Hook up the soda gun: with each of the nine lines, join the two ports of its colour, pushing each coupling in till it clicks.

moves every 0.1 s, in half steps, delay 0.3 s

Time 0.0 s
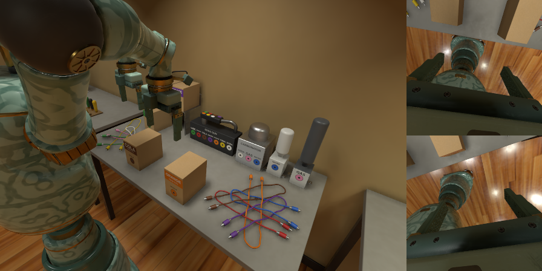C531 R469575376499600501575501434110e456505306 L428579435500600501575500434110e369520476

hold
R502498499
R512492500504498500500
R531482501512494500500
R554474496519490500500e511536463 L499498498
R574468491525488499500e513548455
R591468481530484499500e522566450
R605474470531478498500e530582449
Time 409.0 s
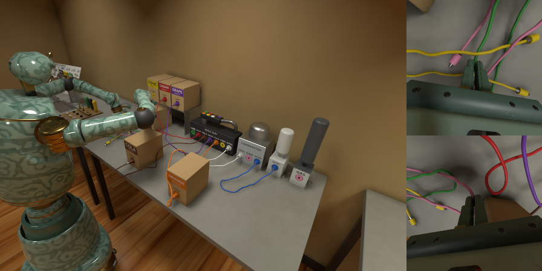C531 R420652517504599512596499472005e436597441 L373671549531595494479500402005e288600562

R535442477510514497500
R535442477510514497500
R534440480509514495500
R533436481509516495500
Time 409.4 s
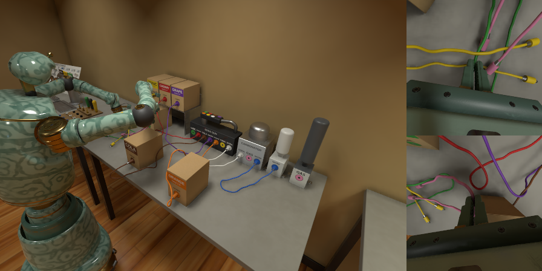C531 R427638513508598519593500463005e438591433 L373671549530595494479500402005e288600562

R528436481510518494500
R527436482512520493500
R524440486510518494500
R521446488510516494500
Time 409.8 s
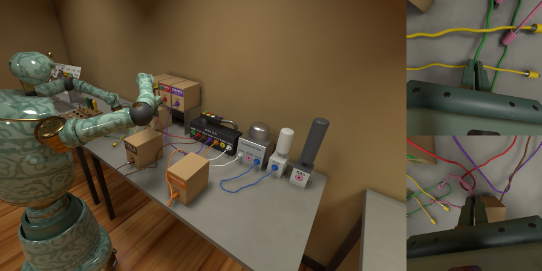C531 R435625509513596524588500452005e439585426 L373671549530595494479500402005e288600562

R513460490506512494500
R508474493504508495500
R503488498
hold
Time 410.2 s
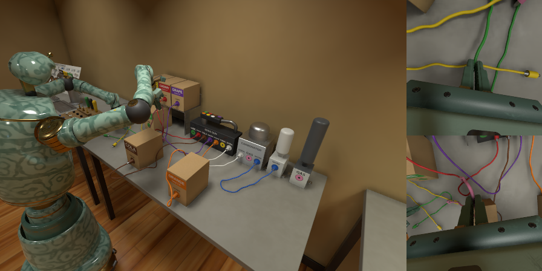C531 R440613506521593529581500441005e438580420 L373671549530595494479500402005e288600562

R499498498
hold
hold
hold
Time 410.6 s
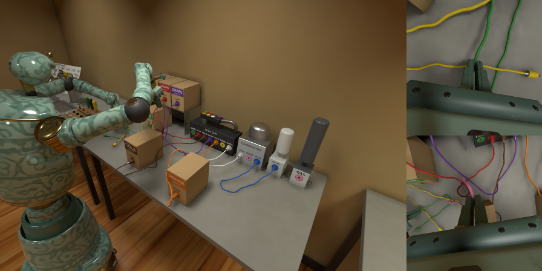C531 R441611506523593530580499439005e438579419 L373671549530595494479500402005e288600562

hold
hold
hold
R492494502501502502500 L499502498
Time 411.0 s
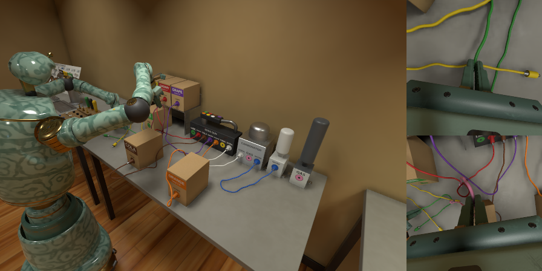C531 R441610506523593530580499439005e438579419 L373671549530595494479500402005e288600562

R485486506503504505500 L501508497
R475476513504508507500 L505516497
R468466517506512510500 L507522496
R458456520508516514500 L507526496
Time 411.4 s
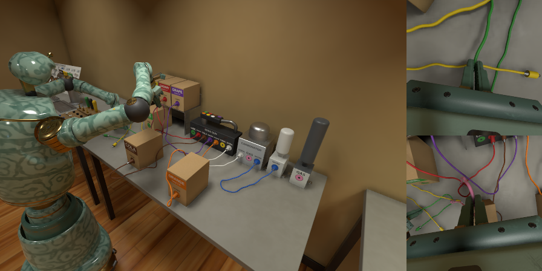C531 R440610506523593530579501439005e438578420 L374671549530595494479500402005e288600562

R453450523510518517500 L506526494
R455442522511524519500 L504518495
R457436518514528520500 L502512496500500500517
R459430517517532520500
